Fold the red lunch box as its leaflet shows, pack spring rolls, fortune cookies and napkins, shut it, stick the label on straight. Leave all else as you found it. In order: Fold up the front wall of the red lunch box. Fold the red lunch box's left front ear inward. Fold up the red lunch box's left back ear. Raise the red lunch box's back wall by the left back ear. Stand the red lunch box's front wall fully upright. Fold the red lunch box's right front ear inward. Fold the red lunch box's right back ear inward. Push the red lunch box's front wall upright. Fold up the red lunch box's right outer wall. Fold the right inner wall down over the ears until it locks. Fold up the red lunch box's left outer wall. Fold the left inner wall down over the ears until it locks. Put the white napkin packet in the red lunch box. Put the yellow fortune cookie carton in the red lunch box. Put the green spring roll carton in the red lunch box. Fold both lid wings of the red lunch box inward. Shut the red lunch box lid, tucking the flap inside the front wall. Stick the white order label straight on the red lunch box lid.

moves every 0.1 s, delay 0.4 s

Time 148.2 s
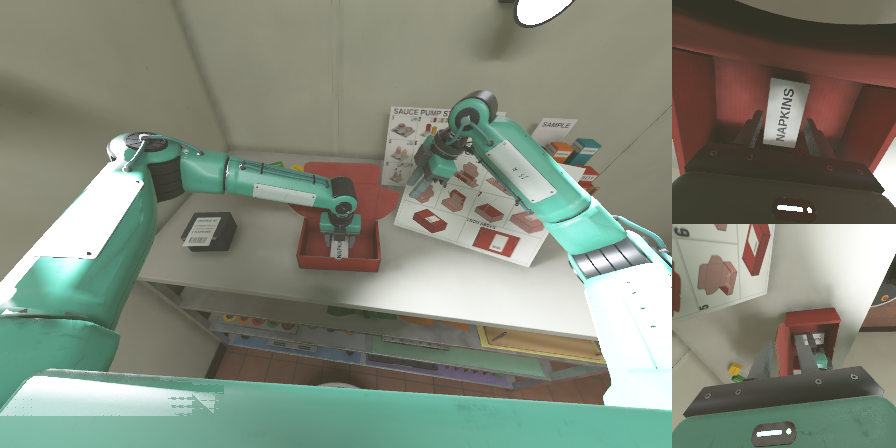C548 R554595368473595513494512401034e626585302 L505640358500600508600501493061e419554335 E503547

L440491505501488502500e454493481
L439492505501488502500e456495479
L440492505500488502500e458496477
L440492507500487502500e461497476
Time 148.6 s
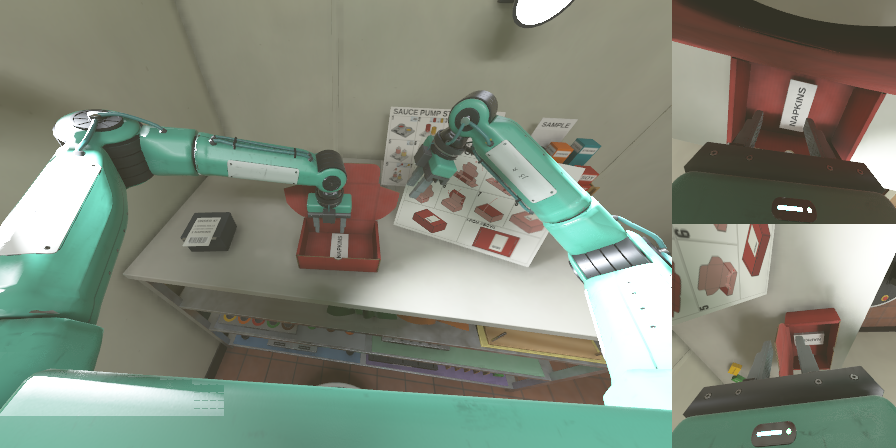C548 R553595368473595513494512401034e626585302 L495624359499600509600501500061e408545332 E503547

L441495510501486502500
L442497515502485502500
L444499520502483502500
L446502526502481503500e484502487
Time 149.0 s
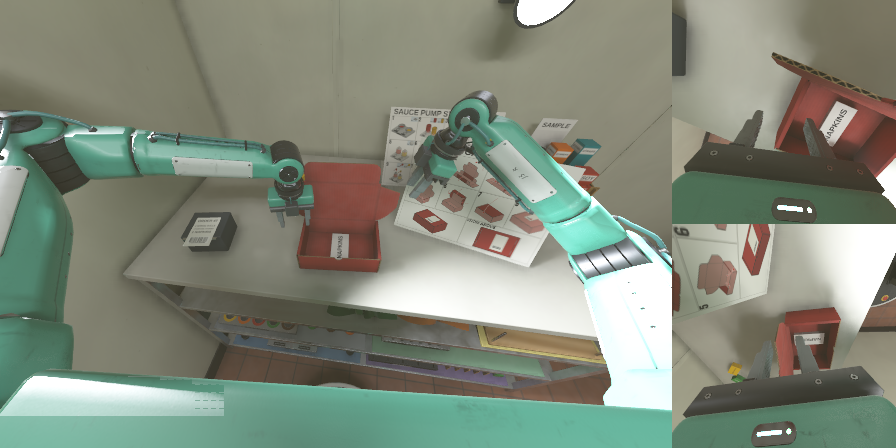C548 R554595368473595513494512401034e626585302 L469620362495599509598503518061e388542322 E503547

L448504530502479503500e492501493
L450505532503478503500e497504498
L451506533504478503500e499506500
L450506533504478503500e502507503
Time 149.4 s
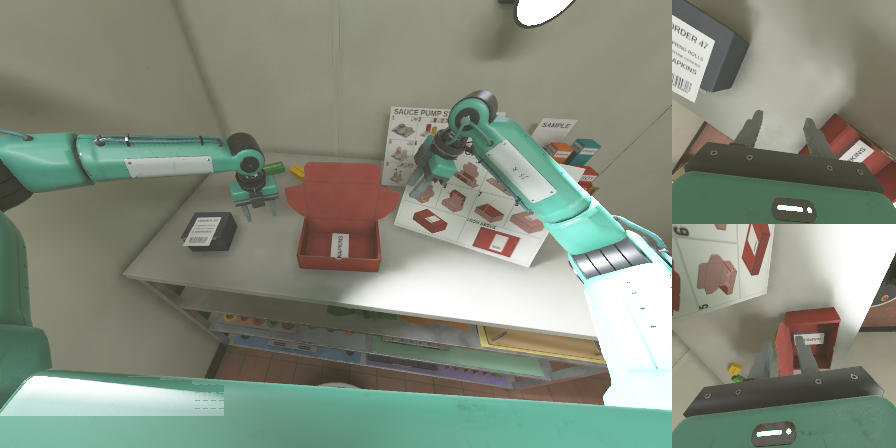C548 R554595368473595513494512401034e627585303 L441619370490599509590505544061e373543311 E503547

L449505531504479503500e503507504
L449504530505480503500e504507505
L451504528505481503500e505507505
L455503525505482503500e508506508
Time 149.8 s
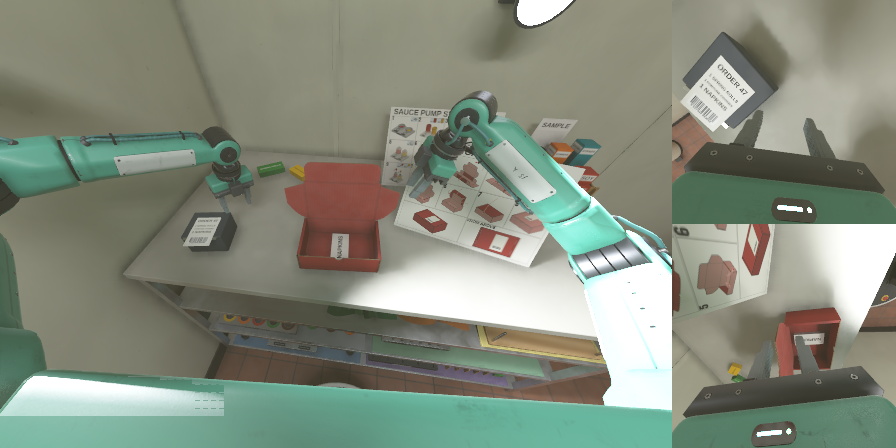C548 R554595368473595513494512401034e627585302 L418622385483598509570506571061e371545309 E503547

L463501520504485502500
L474500514503490501500
L485500508502494501500
hold
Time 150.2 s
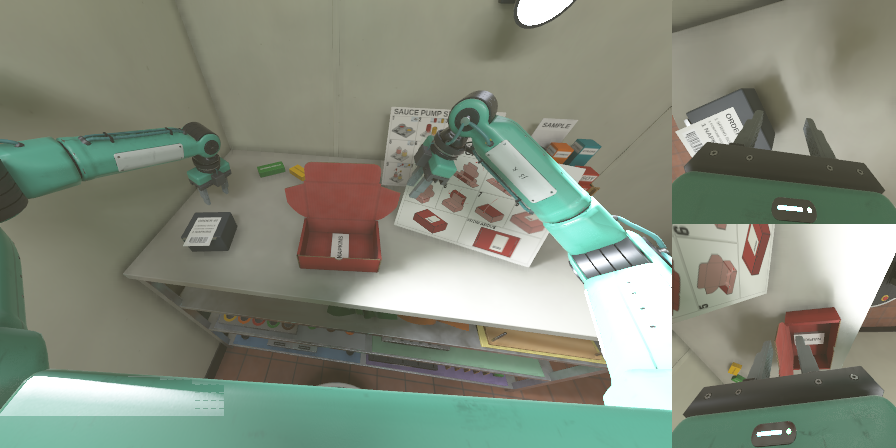C548 R554595368473595513494512401034e627585302 L399624396478597508549504587061e371547310 E503547

hold
hold
hold
hold
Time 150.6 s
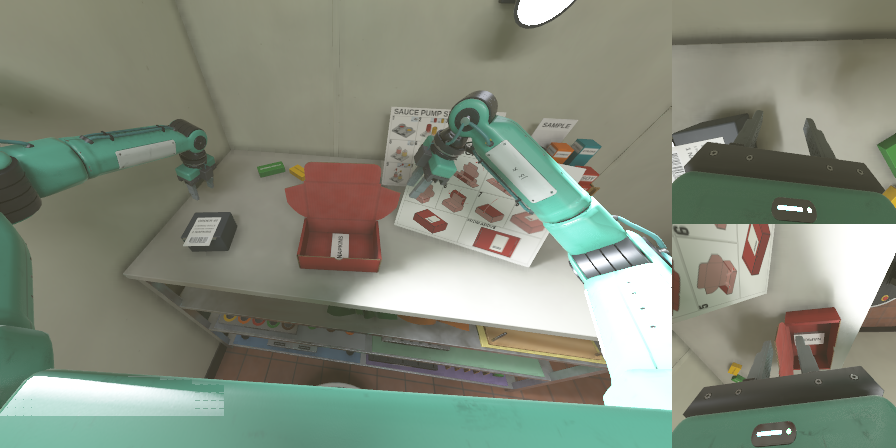C548 R554595368474596513494512401034e627585302 L386625403475596508533501594061e373549312 E503547

hold
L502499499
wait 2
L501498498
hold
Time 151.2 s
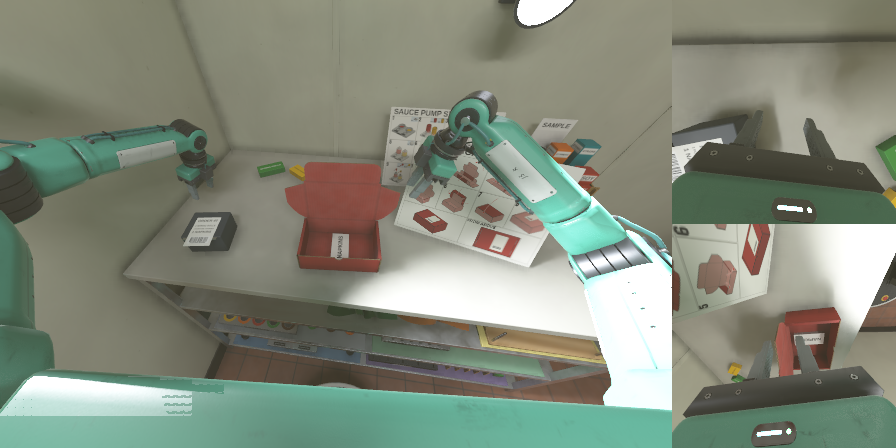C548 R554595368473595513494512401034e627585302 L386625404474596508533501594061e373549312 E503547

hold
B502502492
B507504478
B512507462
B515510449
B518511439
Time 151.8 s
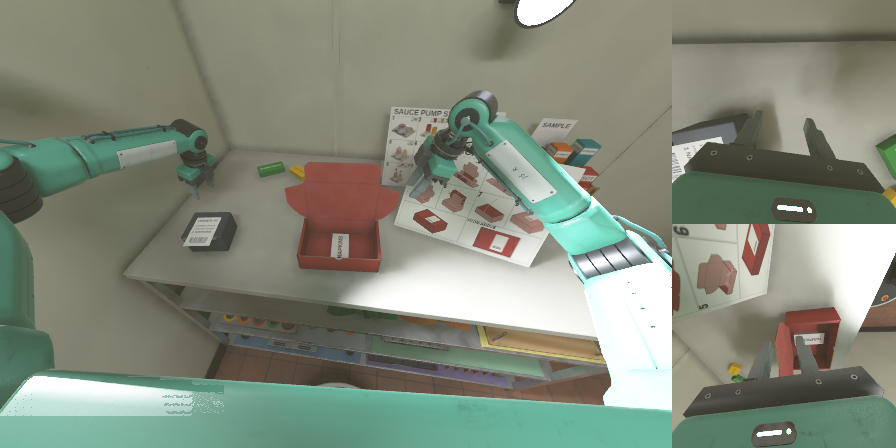C548 R554595368473595513494512401034e627585302 L386625403474596508533501594061e373549312 E503547

B520512433
B520512432
B520512432
B518511437
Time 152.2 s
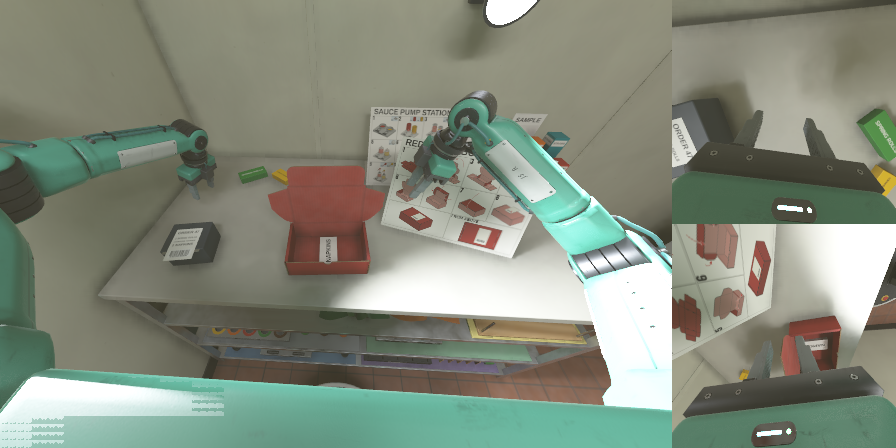C548 R554595369474596513494512401034e627585303 L386625404474596508533501594061e374549312 E503547

B515510447
B512507460
B508504475
hold
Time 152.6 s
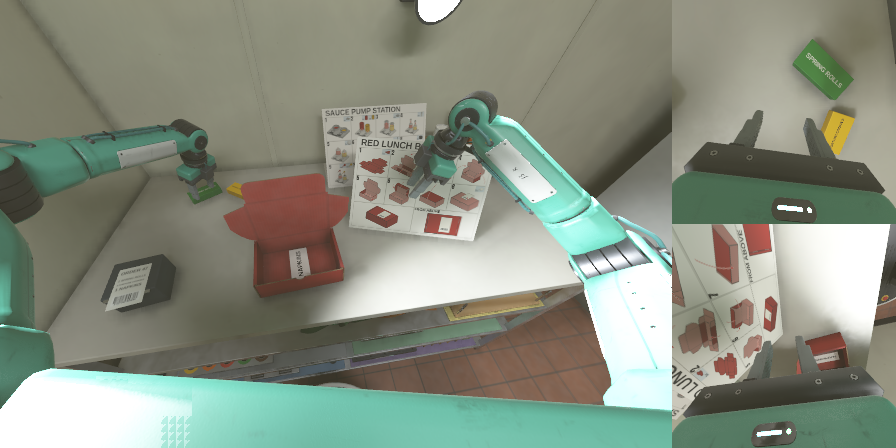C548 R554595368474596513494512401034e627585302 L386625403474596508533501594061e374549312 E503547

hold
hold
hold
hold
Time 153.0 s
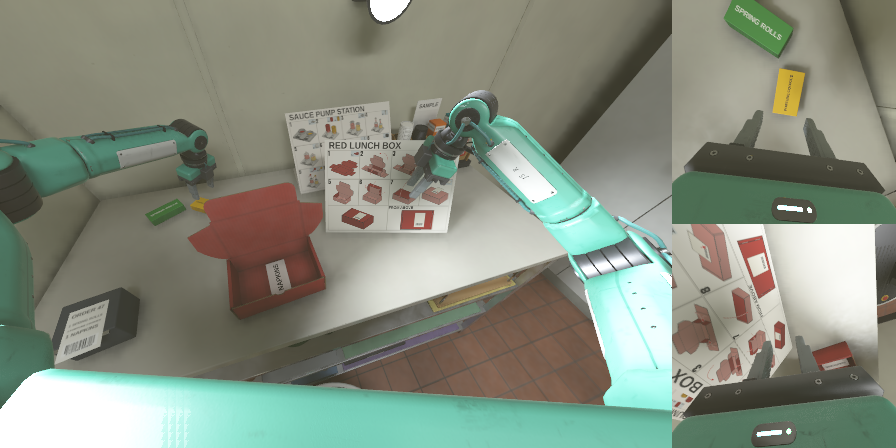C548 R554595368473595513494512401034e627585302 L386625403474596508533501594061e373549311 E503547

R501500500 L501500500
hold
hold
L500500498500500500510
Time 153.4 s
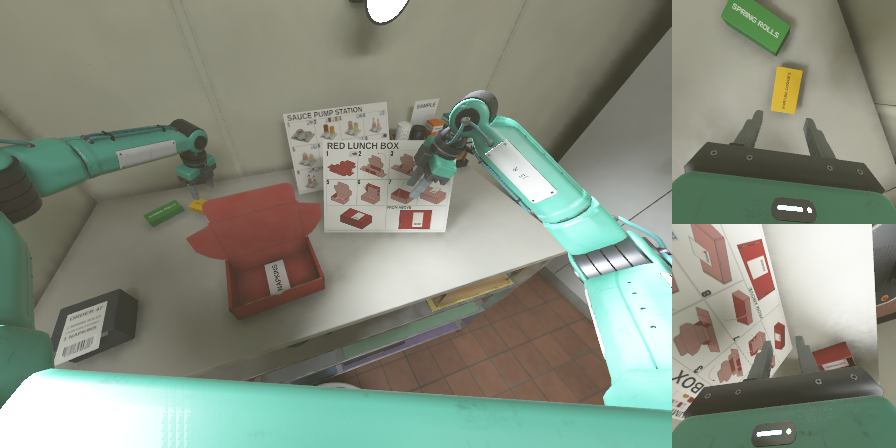C548 R554595368474595513494512401034e627585303 L386625403474596508533501594061e373549312 E503547

L498506500
L495514501
L492523502501500499500
L490528503
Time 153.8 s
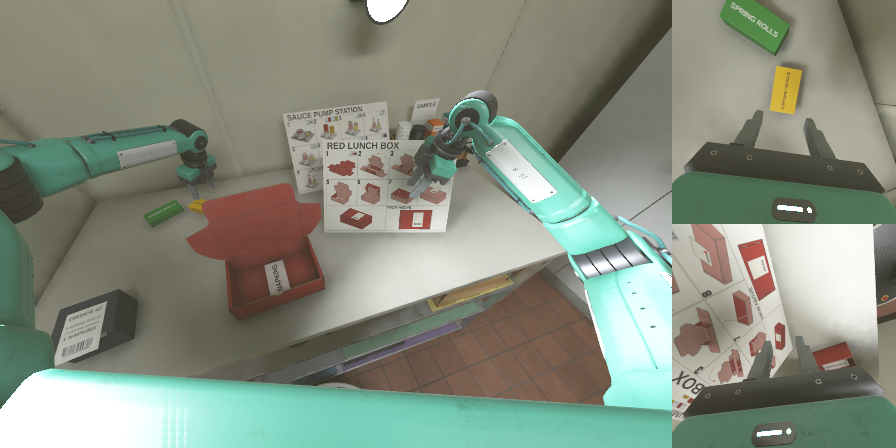C548 R554595368473595513494512401034e627585302 L386625403474596508533501594061e373549312 E503547

L491527502
L493523501
L495517500
L497513500e507506505
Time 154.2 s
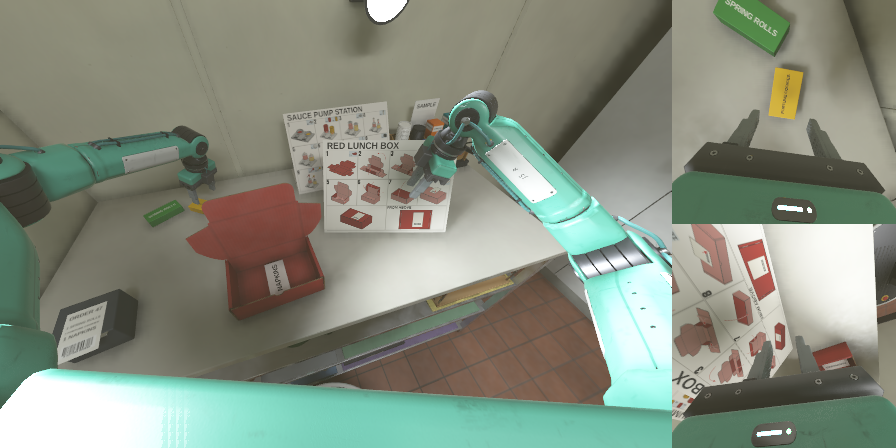C548 R554595368473595513494512401034e627585302 L384631404475596508533500594071e374552313 E503547

L499507500
hold
hold
hold
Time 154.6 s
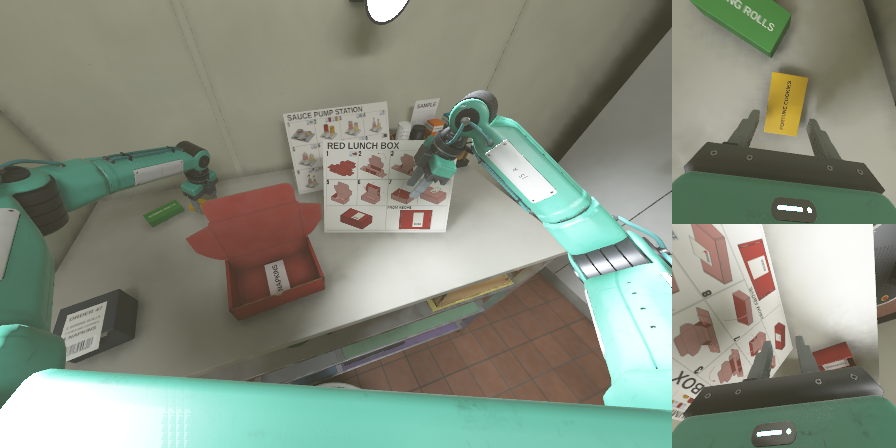C548 R554595368473595513494512401034e627585302 L381643405475597509533500595071e376558314 E503547

L500499498500499500497
hold
L500498499500500500497
L501498499
L501498499500500500497
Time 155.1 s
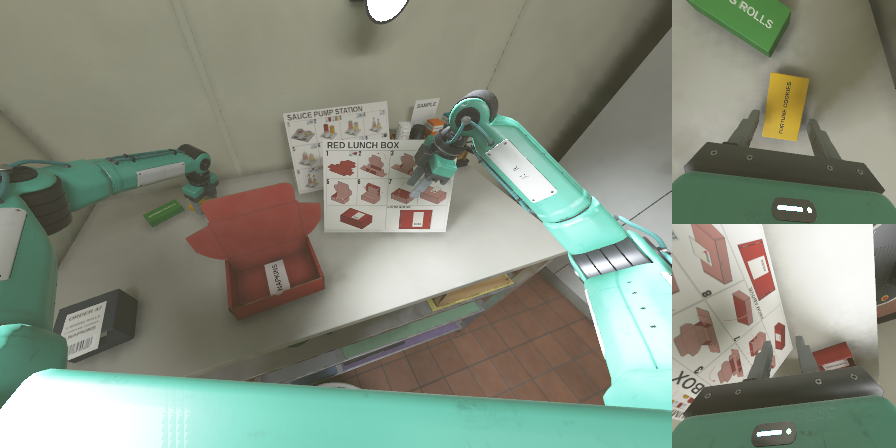C548 R554595368473595513494512401034e627585302 L380644406475596509533500594071e376558315 E503547

hold
L500499499500500500497
hold
L501499498500500500497
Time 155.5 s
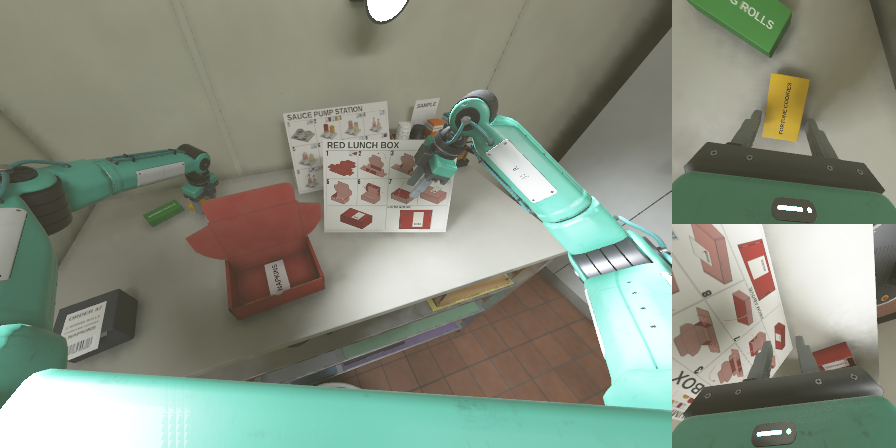C548 R554595368473595513494512401034e627585302 L380644406475597508532500595062e376558315 E503547

hold
L500498499500500500497
L500498499
L501499499500500500497
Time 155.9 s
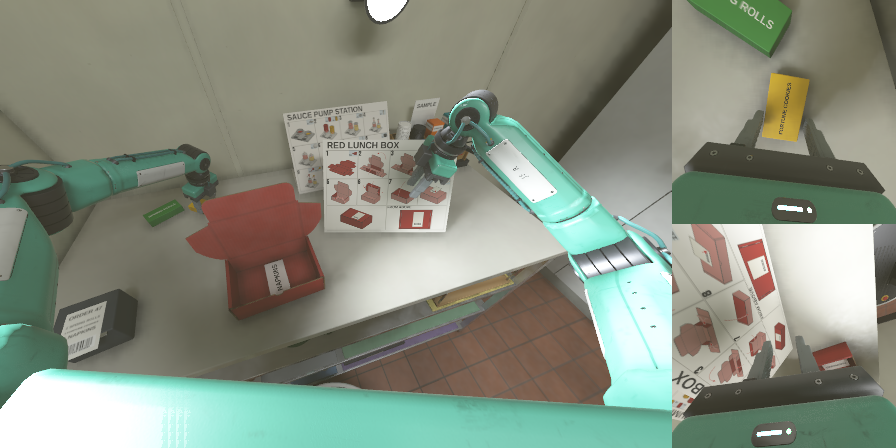C548 R554595368473595513494512401034e627585302 L380644406475597508532500595056e376558315 E503547

hold
L500499498501500500497
hold
L500499499500500500500
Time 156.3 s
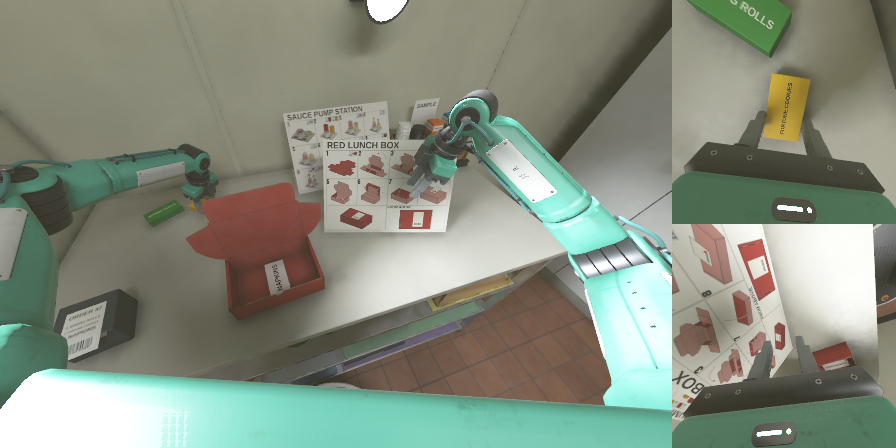C548 R554595368473595513494512401034e627585302 L380644406476597508532500595053e376558315 E503547

hold
L501493499
L501484499
L501477490500504500500
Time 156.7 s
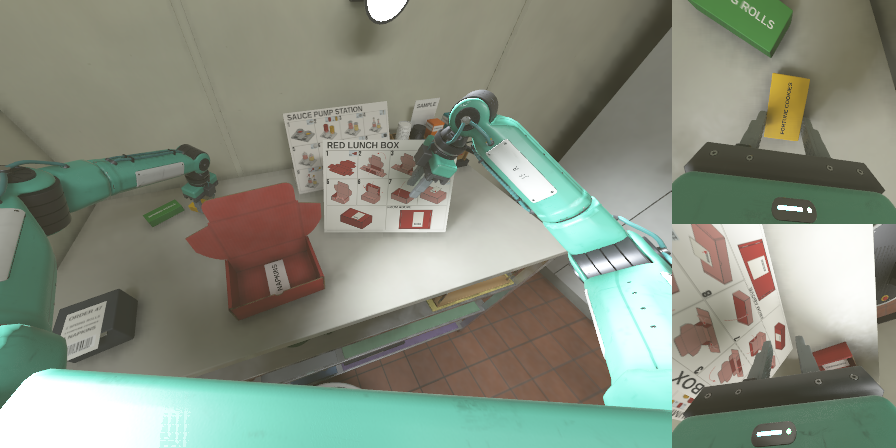C548 R554595368473595513494512401034e627585302 L380644406476597509532500595050e376558314 E503547

L502475474499511500500
L501477459499517499500
L502479448498523499500e462485456
L504482441498525499500e464490454
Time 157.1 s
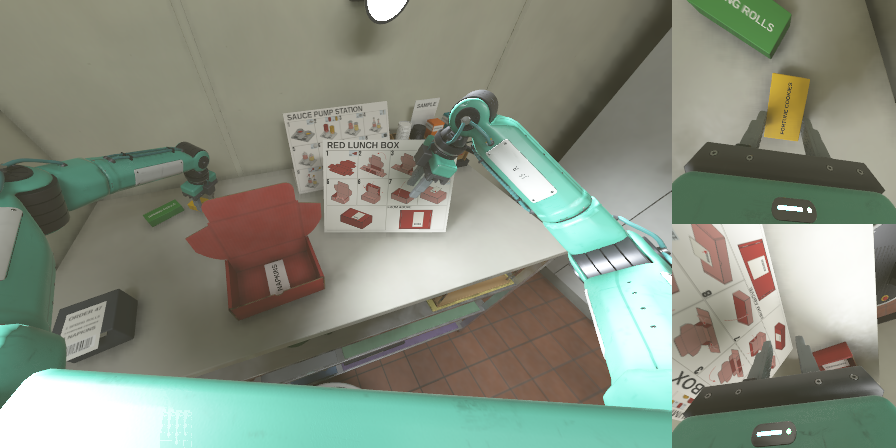C548 R554595368473596513494512401034e627585302 L380641406476597508532500595050e375557314 E503547

L506484440497524499500e467496451
L509485439497522499500e472499452
L513487440497519499500e478501456
L516489439496516500500
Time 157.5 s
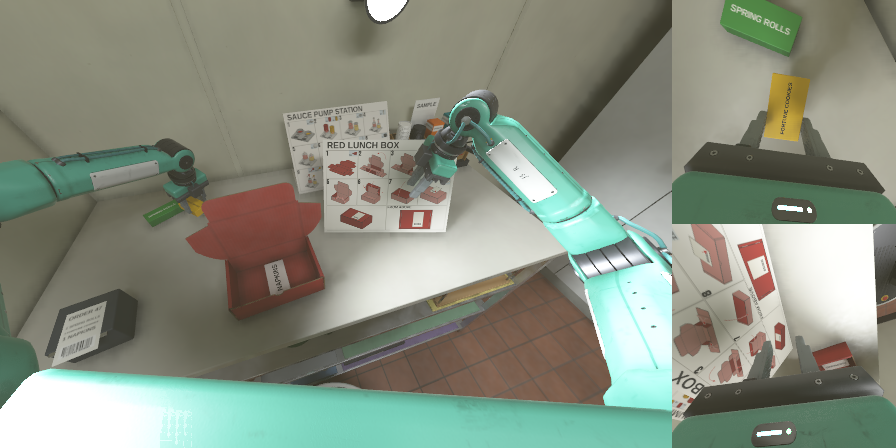C548 R554595368473595513494512401034e627585302 L381632390479597513554501584050e361551299 E503547

L519491439496513500500
L521492440497511500500
L522493440497510500500
L523493440496509499500
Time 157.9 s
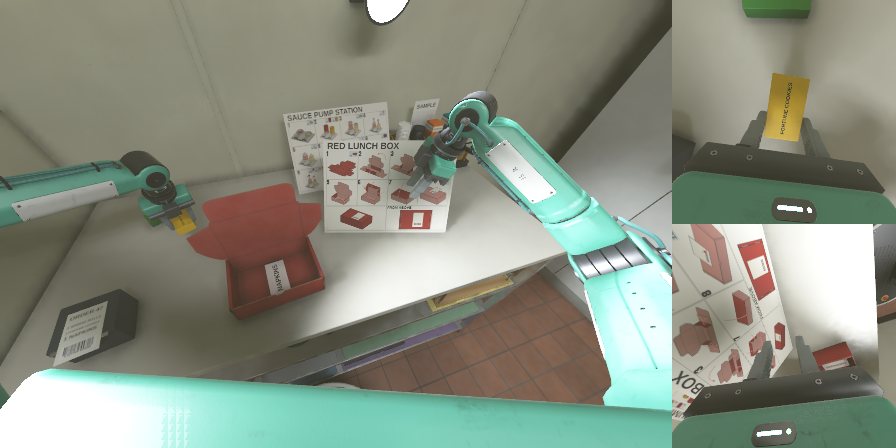C548 R554595368473596513494512401034e627585303 L384626365484597516578503562050e348550277 E503547

L524494440494509499500
L531495445489507496500
L542496450481504492500
L551496466480502491500e508486537
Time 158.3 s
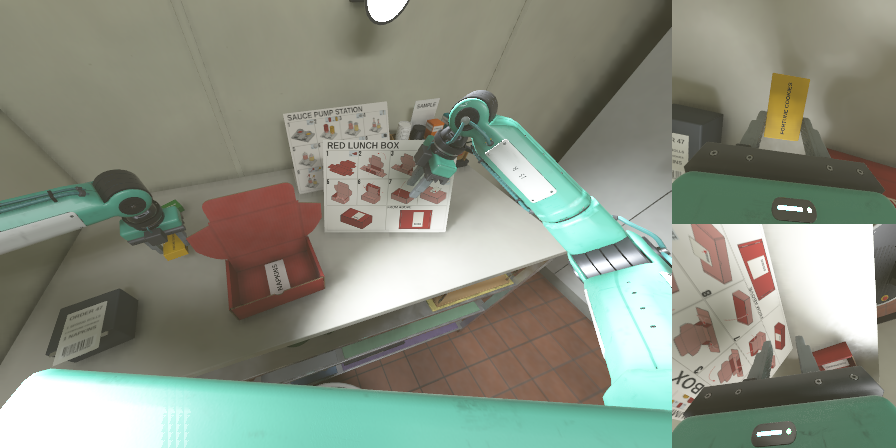C548 R554595369473595513494512401034e627585303 L393622339486598515588505547050e342554260 E503547

L558496486485501492500e514480556
L561497502491500495500e522479568
L561498513497499497500e530481571
L561498519503499499500e536483569
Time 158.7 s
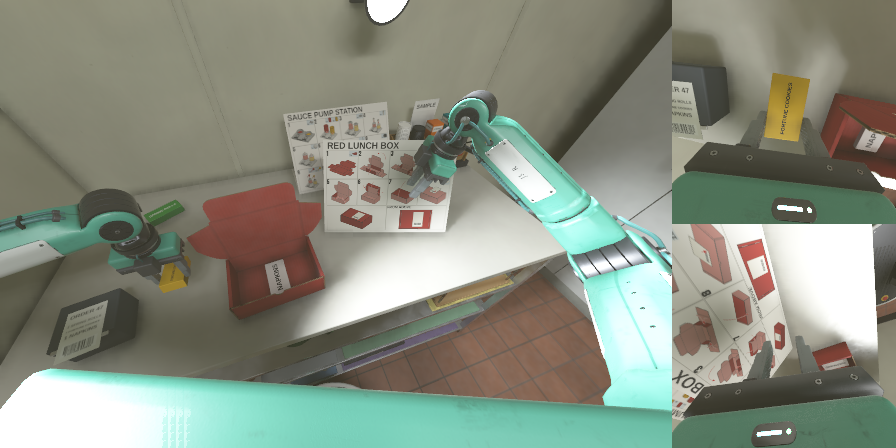C547 R554595369474595513494512401034e627585303 L406620316494600500593506537050e341556255 E503547

L560498519507500501500e542485566
L561498518513500503500e549485564
L561498518519500505500e559485563
L558500518521500506500e563485558
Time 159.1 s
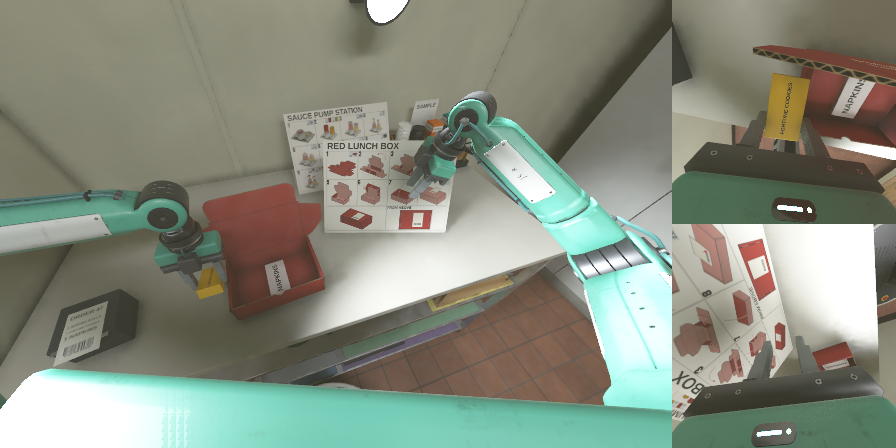C548 R554595369474596513494512401034e627585303 L431620315501599486593504536050e349548280 E503547

L552503519519500505500
L541505519513500504500
L526507517506500501500
L514506512
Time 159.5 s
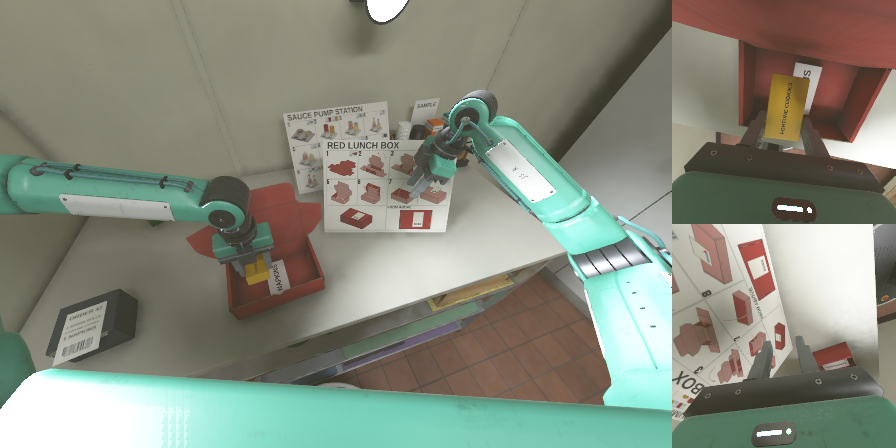C548 R554595368474596513494512401034e627585303 L456619323496600505593502536050e370540307 E503547

hold
hold
hold
hold
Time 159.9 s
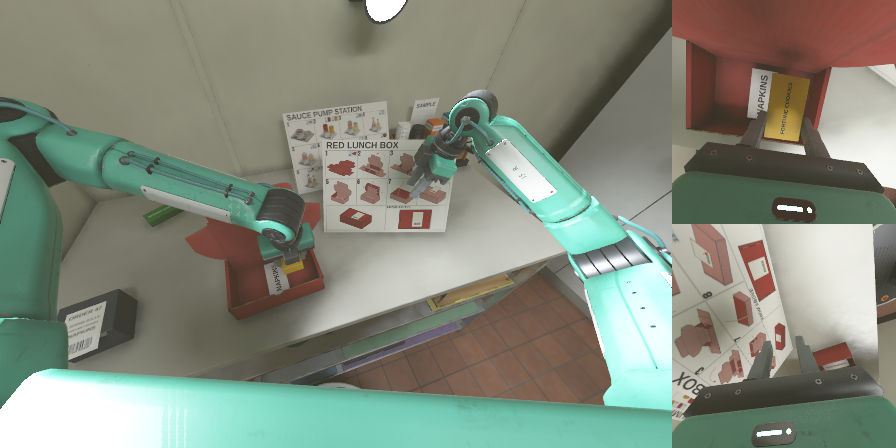C548 R554595368473595513494512401034e626585302 L473621331490597523593501536050e390538323 E503547

L500510500
L500521500
L500528500e507516506
L500531499e508518506
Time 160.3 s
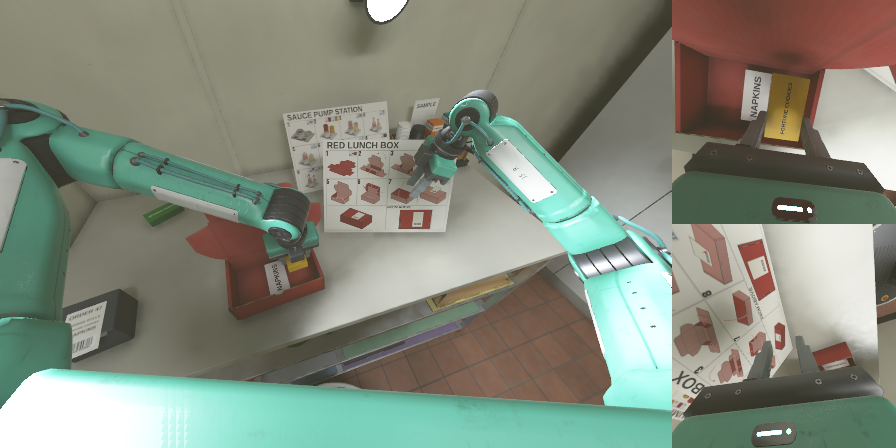C548 R554595368473595513494512401034e626585303 L475622333491597524593500536050e392539324 E503547

L500530498e506519505
L500527498e506519504
L500520499e505515503
L499513499e504508502
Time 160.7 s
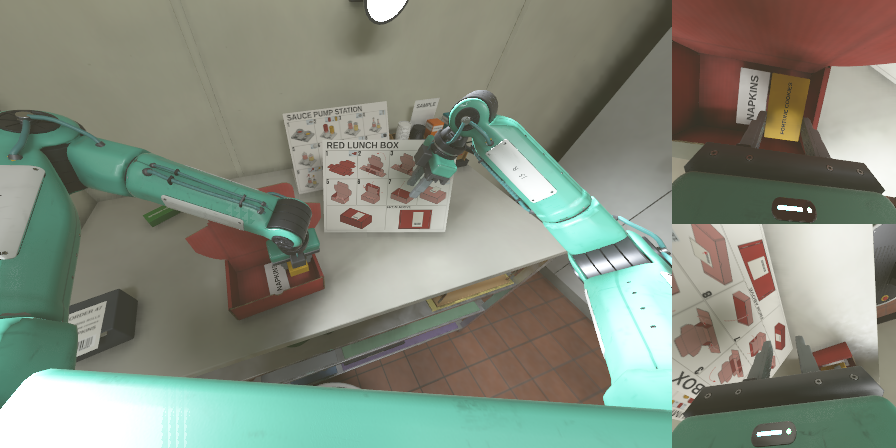C548 R554595368473595513494512401034e626585302 L475631333491597524593500536050e394546326 E503547

L499506499e503503501
Le501503500
hold
hold
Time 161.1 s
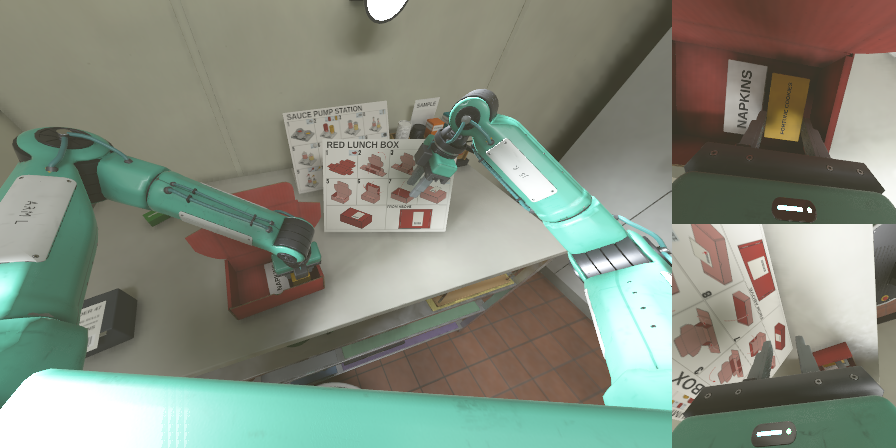C548 R554595368473595513494512401034e626584303 L475641333491597524593500536050e396551327 E503547

hold
hold
L500499499500500500506
hold
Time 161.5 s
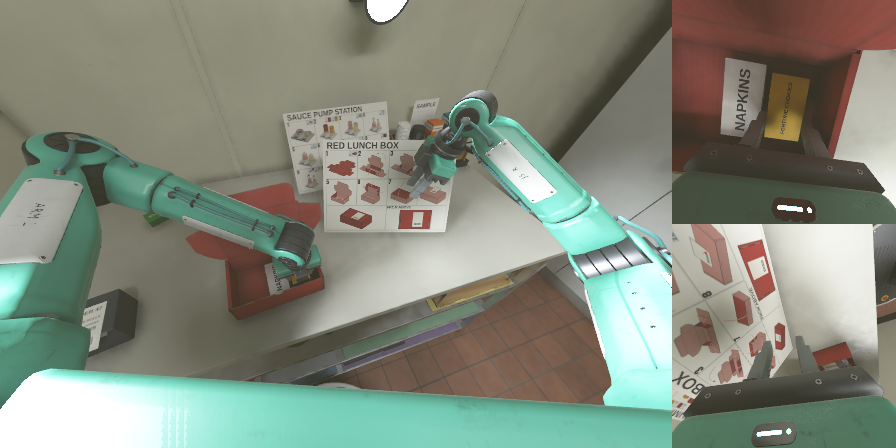C548 R554595368473595513494512401034e626585302 L475643333491597524593500536050e396552327 E503547

hold
hold
L499494499
L499484499
L499469499
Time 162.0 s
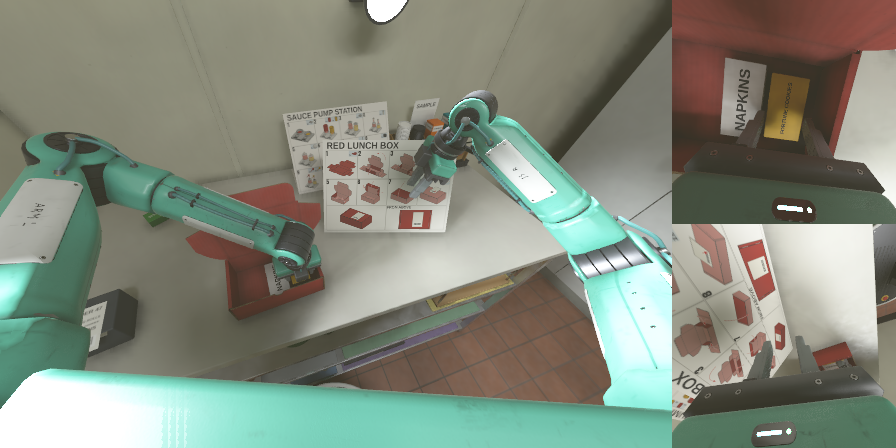C548 R554595368473595513494512401034e626585303 L475643333491597524593500536056e396552327 E503547

L499455498
L485457494e479473485
L462474488498502501500e460481473
L446488484496504501500e447493462
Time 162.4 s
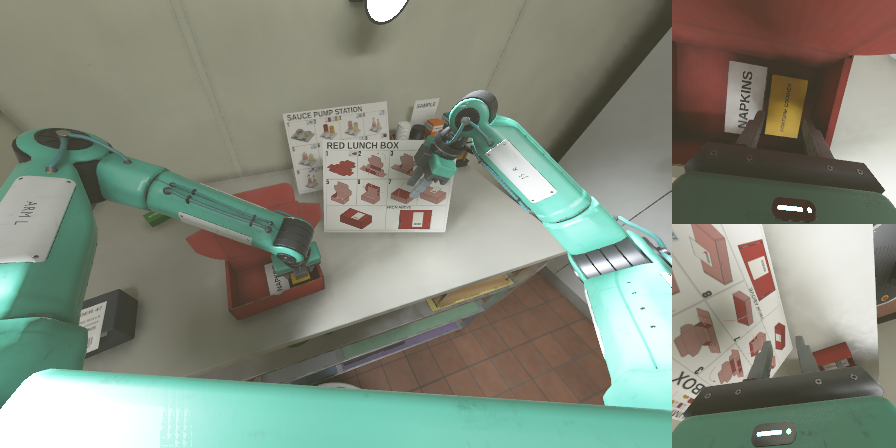C548 R554595368473595513494512401034e626585302 L475636333491597524593500536056e394548326 E503547

L439494482496504501500e442501453
L439496482496504501500e442505446
L439496481496504501500e446508438
L441496482496504501500e451511433
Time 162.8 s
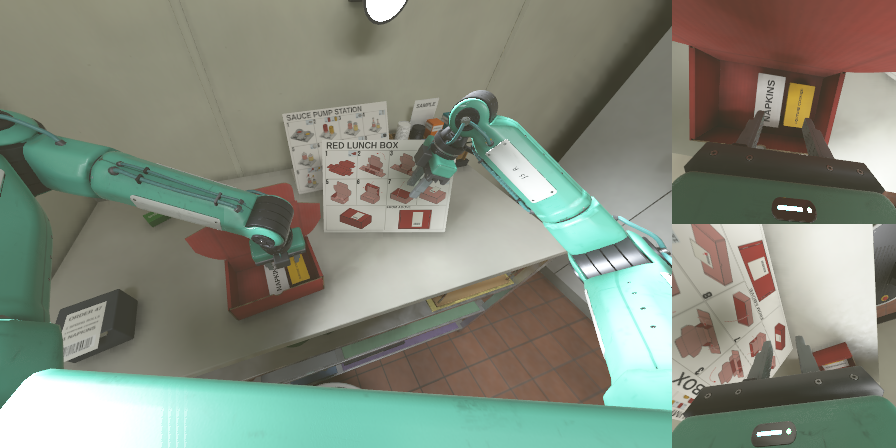C548 R554595368473595513494512401034e626585302 L464624330491597522594501534056e384540320 E503547

L441496482497504501500
L439496485497504501500
L439496491496506502500
L441497504496508502500
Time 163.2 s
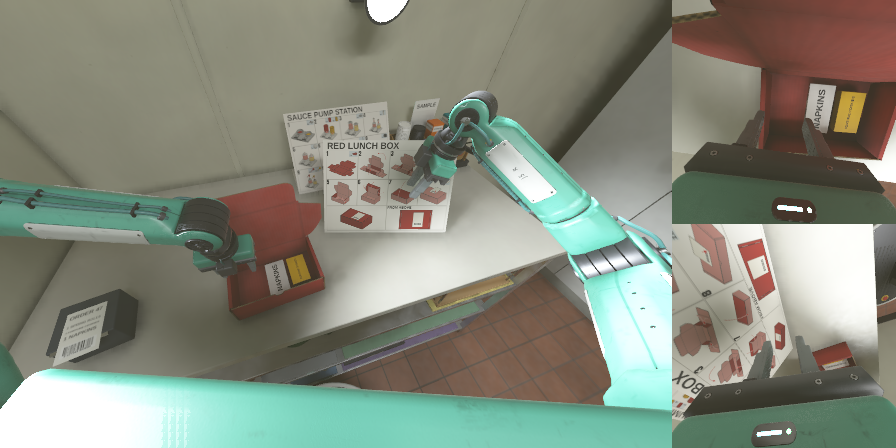C548 R554595368473595513494512401034e627585303 L438622323491598517596503528056e359542296 E503547

L446498521497511501500
L454498537497514501500
L463498549498515501500
L470499555499515500500e506487528
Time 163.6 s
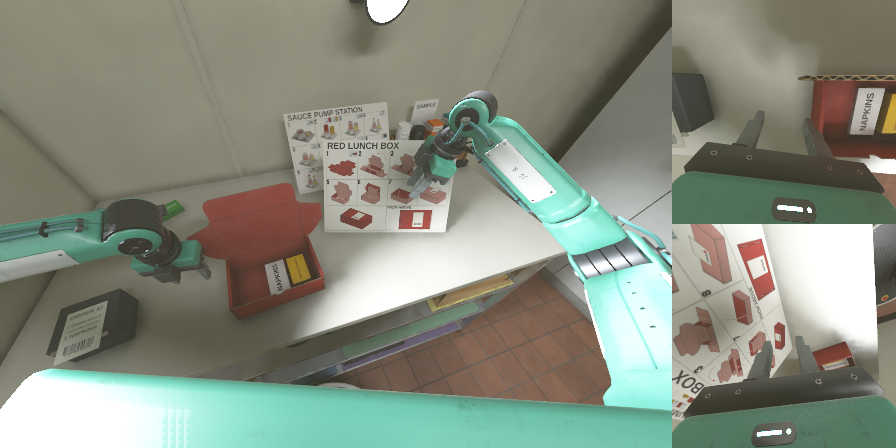C548 R554595369473595513494512401034e627585303 L409621319492599513598506518056e341554256 E503547

L473498556499515500500e508482534
L472498554500516500500
L469498553500516500500
L464500549501516498500
